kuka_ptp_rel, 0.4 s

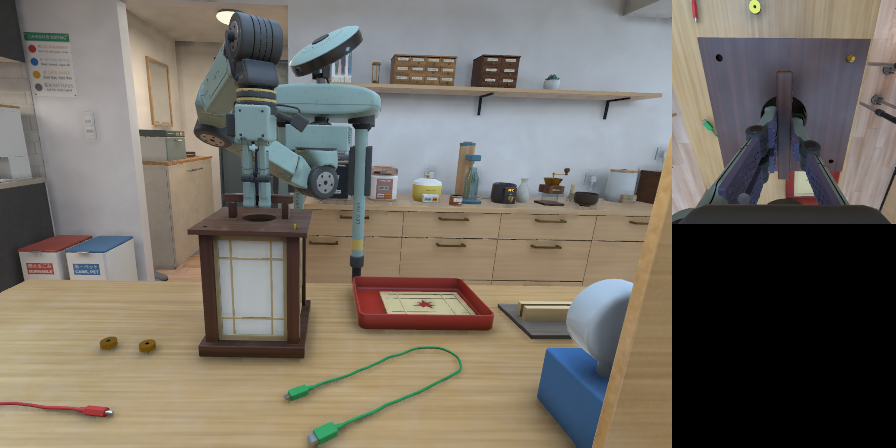R joints 46 115 -76 80 113 -107 123, 753 -12 1061, 0 -1 -100, -99 -13 1, 13. Torso joints 611. Base. Camera 1322 183 1159, -97 -10 -24, -11 99 3

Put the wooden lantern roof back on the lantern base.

PTP_REL {A1 0.05, A2 -0.10, A3 -0.05, A4 0.08, A5 -0.10, A6 0.06, A7 -0.01}
GRIP(40.2)
